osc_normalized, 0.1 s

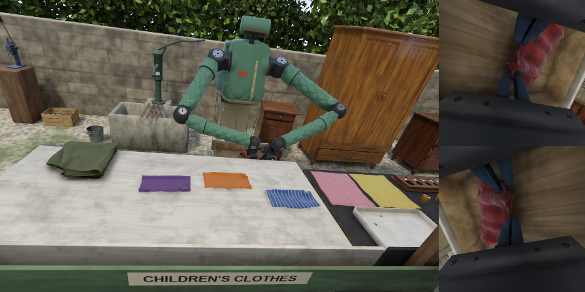R 489 66 717, -41 23 -88, 91 -1 -42, 2. L 489 142 716, -41 -23 -88, -91 0 42, 11. Base. Camera 1838 -406 1565, -86 14 -48, 9 99 12

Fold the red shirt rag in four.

[-0.012, 0.001, 0.043, -0.002, -0.014, 0.000, 1.00, -0.014, 0.002, 0.047, -0.003, -0.012, 0.000, 0.91, 0.000, 0.000, 0.000]
